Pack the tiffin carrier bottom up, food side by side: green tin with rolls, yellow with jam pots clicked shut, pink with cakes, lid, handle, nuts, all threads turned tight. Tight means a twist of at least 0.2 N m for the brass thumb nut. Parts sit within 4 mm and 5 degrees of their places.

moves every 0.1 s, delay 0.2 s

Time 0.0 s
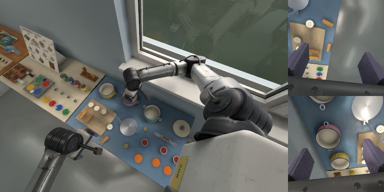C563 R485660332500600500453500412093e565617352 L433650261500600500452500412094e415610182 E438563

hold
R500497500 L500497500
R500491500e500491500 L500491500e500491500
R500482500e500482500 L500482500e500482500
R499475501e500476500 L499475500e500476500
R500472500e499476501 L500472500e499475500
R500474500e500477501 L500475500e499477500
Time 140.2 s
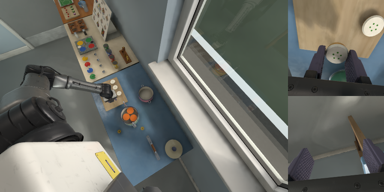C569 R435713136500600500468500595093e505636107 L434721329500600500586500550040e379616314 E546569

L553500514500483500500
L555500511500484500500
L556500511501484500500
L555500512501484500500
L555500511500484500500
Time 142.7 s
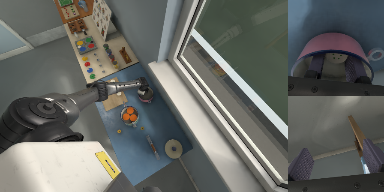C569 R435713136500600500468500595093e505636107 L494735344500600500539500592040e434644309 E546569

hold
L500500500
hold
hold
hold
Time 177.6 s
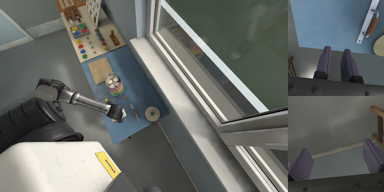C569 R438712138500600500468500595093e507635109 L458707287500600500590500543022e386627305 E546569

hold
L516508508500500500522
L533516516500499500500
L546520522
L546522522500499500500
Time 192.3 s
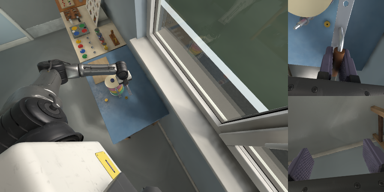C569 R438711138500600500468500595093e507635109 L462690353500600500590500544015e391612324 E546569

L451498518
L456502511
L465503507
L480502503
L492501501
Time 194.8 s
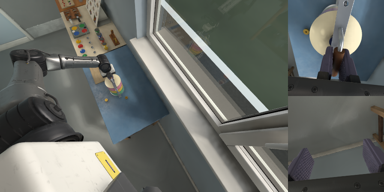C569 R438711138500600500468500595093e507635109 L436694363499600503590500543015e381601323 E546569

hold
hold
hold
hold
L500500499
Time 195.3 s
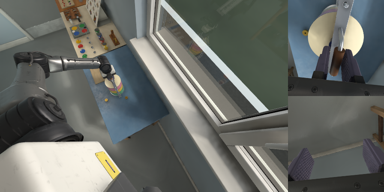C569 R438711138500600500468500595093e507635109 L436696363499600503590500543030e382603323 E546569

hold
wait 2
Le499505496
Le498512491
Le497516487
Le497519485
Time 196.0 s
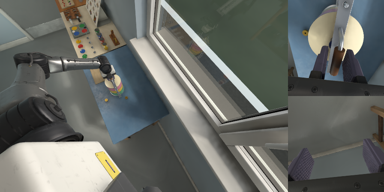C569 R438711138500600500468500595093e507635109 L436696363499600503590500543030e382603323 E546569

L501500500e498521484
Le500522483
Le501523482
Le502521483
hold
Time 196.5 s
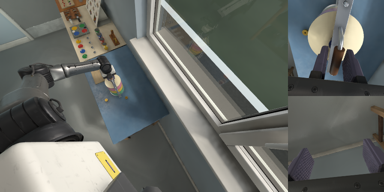C569 R438711138500600500468500595093e507634109 L436696363499600503590500543030e381615313 E546569

hold
L499500501
hold
hold
L500481499
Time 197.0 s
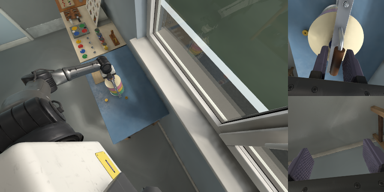C569 R438712138500600500468500595093e507635109 L436696363499600503590500543030e381618311 E546569

L499463497500500500512e485478504
L489459489500497500500
L478472476499493500500
L471493467499489500500
L469514466499487499491e476496470
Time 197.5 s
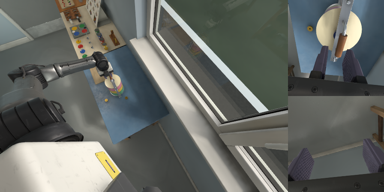C569 R438712138500600500468500595093e507635109 L431683358499600503588500547039e372607310 E546569

L475534472499487499500e488516469
L482547480499487500500e500528473
L488552487500487500500
L489554488500488500500
L488554487500488500500
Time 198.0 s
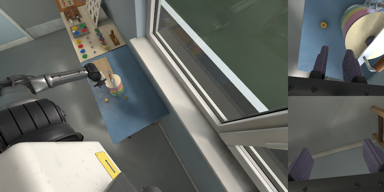C569 R438711138500600500468500595093e507634109 L420700346499600501575500566030e367614297 E546569

L489553487500488499500
L489553488500488499500
L488552488500488500512e522531482
L490546489500490500500e522528485
L493536491500492500500
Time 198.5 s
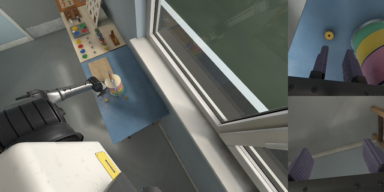C569 R437712138500600500468500595093e507635109 L414728339500600500559500581030e376630287 E546569

L495520496
L498506499500498500500
L499500500
hold
hold
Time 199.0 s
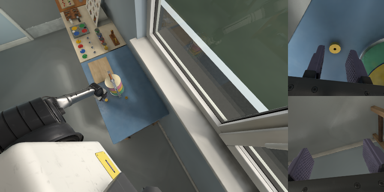C569 R438712138500600500468500595093e507635109 L412738337500600500553500585042e381636285 E546569

hold
L504513497
L508525495
L509529495
L505523498
L500512500
L500504500
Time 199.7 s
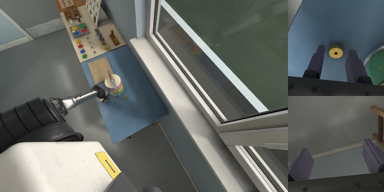C569 R438712138500600500468500595093e507635109 L414747335500600500553500585042e390642285 E546569

hold
L500500500500500500460
L500500500500500500460
L500500500500500500460
L500500500500500501462
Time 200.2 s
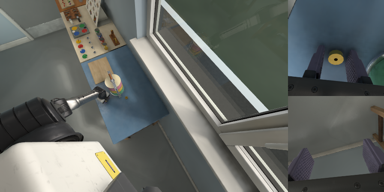C569 R438712138500600500468500595093e507635109 L414749335500600500553500585042e391642285 E546569

hold
hold
hold
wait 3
L499481501
L498462502500499499500
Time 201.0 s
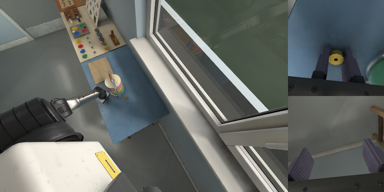C569 R438712138500600500468500595093e507635109 L414749335499600500553500585026e391642286 E546569

L492450508500495500500
L489449512500491500500e468475499
L487449517500489500500
L485450518500487500500
L484449520500486500500
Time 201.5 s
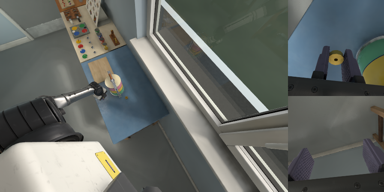C569 R438712138500600500468500595093e507635109 L412731338499600500547500588026e378633285 E546569

L484450521499486499500
L485452524499485499500e485478507
L488455529500485500500
L497467538500484500500
L506479547500484500500
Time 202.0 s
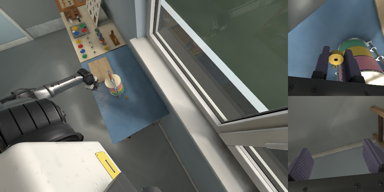C569 R437711138500600500468500595093e507635109 L404705348500600500524500597026e366619287 E546569

L517490551500484500500
L525496548500485501500
L536499538500485500500
L544500529501486500500
L543501520501488500500
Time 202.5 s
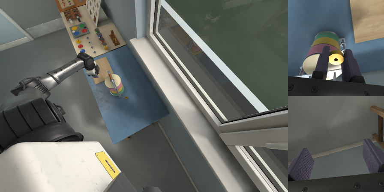C569 R437711138500600500468500595093e507635109 L410695373500600499494501600026e379622305 E546569

L536500514500491500500
L520499507500494500500
hold
L500500500
hold
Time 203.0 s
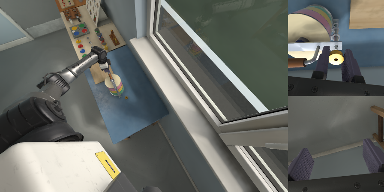C569 R438711138500600500468500595093e507635109 L427695381500600500477500597026e391627311 E546569

L501501500
L499506500
L499511500
L500513500
L500511500
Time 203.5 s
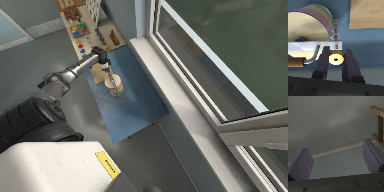C569 R437711138500600500468500595093e507635109 L427697381500600500477500597026e392628311 E546569

L500506500
hold
hold
hold
L500503500500501500506
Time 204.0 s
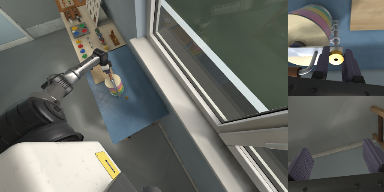C569 R438711138500600500468500595093e507635109 L427700381500600500477500597026e393629311 E546569

L500505500500504500500
L500504500500522500500
L500501500500542500500
L500501500500552500500
L500501500500555500500
L500501500500555500500
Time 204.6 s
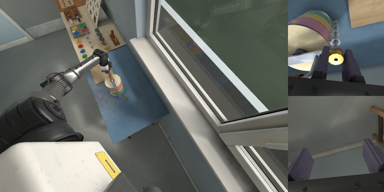C569 R437711138500600500468500595093e507635109 L427701381500600500507500600026e393627312 E546569

L500501500500555500500e497492506
L500501500500555500500
L500501500500555500500
L500501500500555500500
L500501500500551500510
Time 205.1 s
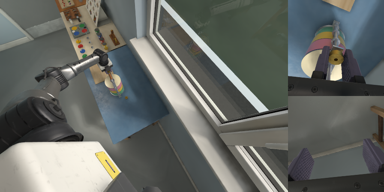C569 R438711138500600500468500595093e507635109 L427701381500600500591500541026e390621317 E546569

L500501500500533500507
hold
hold
hold
hold
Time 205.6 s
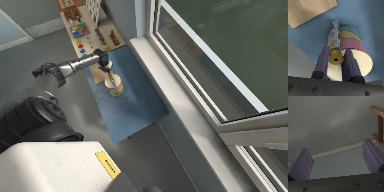C569 R438711138500600500468500595093e507635109 L427701381500600500599500483026e390618319 E546569

hold
hold
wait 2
L500498500500499500500
L500491500500492500500
L500485500500482500500
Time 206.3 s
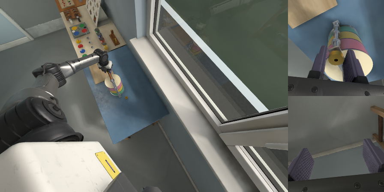C569 R438711138500600500468500595093e507635109 L427702381500600500599500484033e390618319 E546569

L500487500500466500500
L500495500500453500500
L500500500500446500500
L500501500500444500500e504513491
L500500500500444500500
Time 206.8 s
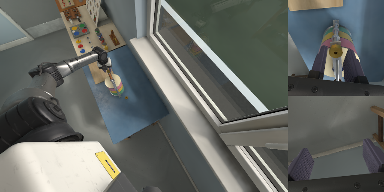C569 R438711138500600500468500595093e507635109 L427697381500600500593500537033e388618317 E546569

L500500499500444500500
L500500500500444500500
L500501500500445500500
L500501500500445501500
L500500500500444501500e510516490
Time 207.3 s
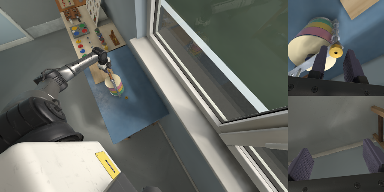C569 R438711138500600500468500595093e507635109 L427697381500600500518500598033e390625313 E546569

L500500500500444500500
L500500500500444500500
L500500500500445500500
L501500500500444500500
L501500500500444500500
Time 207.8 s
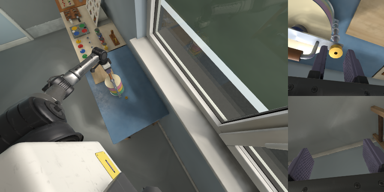C569 R437712138500600500468500595093e507635109 L427697381500600500427500569033e396633308 E546569

L500500500500444500500
L500500500500445500500
L500501500500445500500
L500501500500445501500
L500500500500444501500
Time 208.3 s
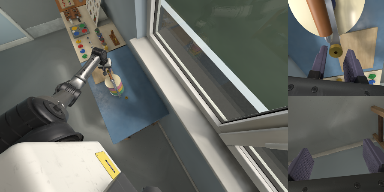C569 R438712138500600500468500595093e507635109 L427697381500600500401500485033e402639304 E546569

L500500500500444500500
L500500500500444500500
L501500500500445500500
L501500500500445500500
L500500500500444500500
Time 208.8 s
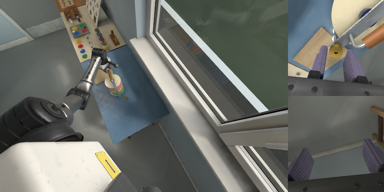C569 R438712138500600500468500595093e507635109 L427697381500600500468500405033e416646300 E546569

L500502500500446501500
L500509500500459501500
L500515500500473500500
L500512500500487500500
L500505500
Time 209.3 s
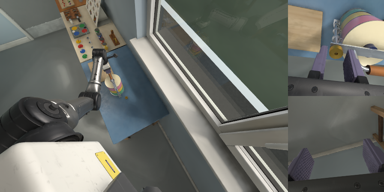C569 R438712138500600500468500595093e507635109 L427699381500600500548500412033e427649299 E546569

hold
L500500500500500500496
hold
hold
L500500500500500500496
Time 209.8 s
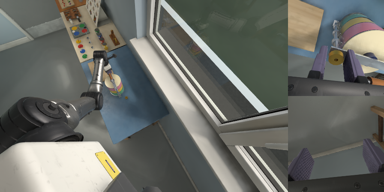C569 R438712138500600500468500595093e507635109 L427702381500600500558500419032e429649300 E546569

hold
L500500500500500500496
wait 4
L500500500500523500500
L500500500500547500500
L500500500500558500500
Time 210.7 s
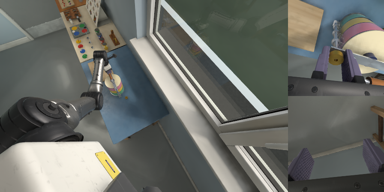C569 R438712138500600500468500595093e507635109 L427702381500600500556500417026e428649300 E546569

L500500500500558500500
L500500500500558500500e471491504
L500500500500558500500
L500500500500558500500
L500499500500558500500
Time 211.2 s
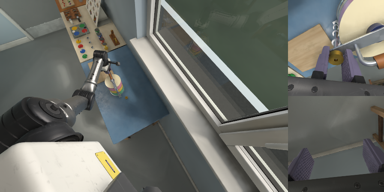C569 R437711138500600500468500595093e507635109 L427702381500600500459500409026e414645301 E546569

L500499500500557500500
L500499500500558500500
L500499500500558500500
L500499500500558500500
L500499500500558500500
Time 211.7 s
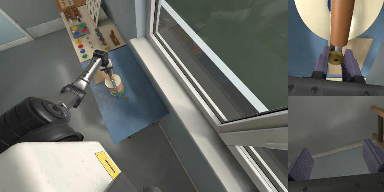C569 R438712138500600500468500595093e507635109 L427702381500600500402500479026e405640304 E546569

L500499500500558500500
L500499500500558500500
L500499500500558500500
L500499500500558500500
L500499500500558500500
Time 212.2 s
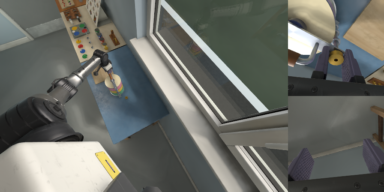C569 R437712138500600500468500595093e507635109 L427702381500600500441500581026e396631310 E546569

L500499500500558500500
L500499500500558500500
L500499500500558500500
L500499500500558500500
L500499500500558500500
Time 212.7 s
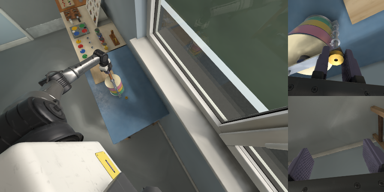C569 R438712138500600500468500595093e507635109 L427702381500600500530500595026e392625314 E546569

L500499500500558500500
L500499500500558500500
L500499500500554500510
L500499500500535500507
L500499500500514500500
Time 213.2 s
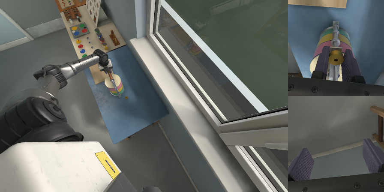C569 R438712138500600500468500595093e507635109 L427702381500600500599500512026e390618319 E546569

hold
hold
hold
L500499500500499500500
L500491500500492500500e496499498
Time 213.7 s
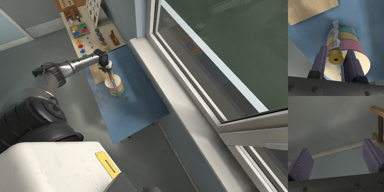C569 R438712138500600500468500595093e507635109 L427702381500600500600500491033e390618319 E546569

L500484500500482500500
L499488500500466500500
L500495500500452500500
L500500499500446500500
L500501500500444500500
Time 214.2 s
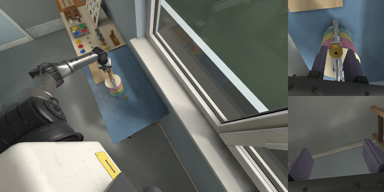C569 R438712138500600500468500595093e507635109 L427697381500600500594500535033e388618317 E546569

L500500501500444500500
L501500500499444500500
L500500500500444500500e506515491
L500501500500444500500
L500501499500444500500
